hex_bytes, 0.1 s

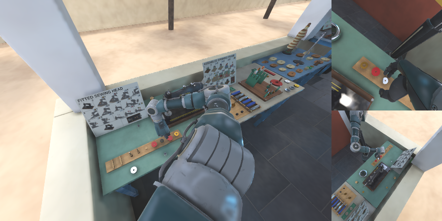R -14 692 392, -7 96 27, 50 27 -82, 41, tips 15 19 124, 24 75 125, 6 75 125, -10 40 66, -22 39 60. Base. Head -57 50. Camera 796, 0 77 64, 100 0 0

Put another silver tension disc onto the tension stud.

7A384A87571B7BE83D926800800800800800800800800800800800800800800800800800800800800
